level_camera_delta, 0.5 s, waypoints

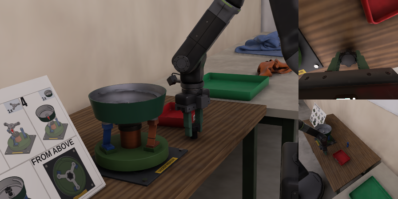R 111 436 1173, 0 100 -1, 70 0 71, 39. Base. Camera 465, -2 27 96, 100 6 0

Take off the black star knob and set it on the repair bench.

R499499500500500500515 B500500500
